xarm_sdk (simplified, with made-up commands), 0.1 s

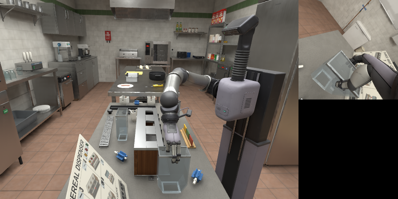R 542 197 177, 0 0 -100, 35 94 0, 52, tips 13 7 105, 19 71 105, 5 71 105, -9 37 47. Base. Camera 823 628 563, -36 -87 -33, -92 38 2
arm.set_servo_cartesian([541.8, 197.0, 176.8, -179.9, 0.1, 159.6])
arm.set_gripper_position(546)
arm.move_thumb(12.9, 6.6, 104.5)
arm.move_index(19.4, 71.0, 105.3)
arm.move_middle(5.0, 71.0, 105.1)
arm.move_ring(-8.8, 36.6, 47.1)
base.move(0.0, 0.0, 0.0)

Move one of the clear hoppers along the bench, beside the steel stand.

arm.set_servo_cartesian([541.0, 196.2, 177.9, -179.9, 0.1, 159.6])
arm.set_gripper_position(388)
arm.move_thumb(15.7, 42.6, 95.5)
arm.move_index(18.8, 51.0, 102.2)
arm.move_middle(4.6, 52.1, 100.2)
arm.move_ring(-8.8, 36.7, 47.1)
base.move(-0.1, 0.0, 0.0)
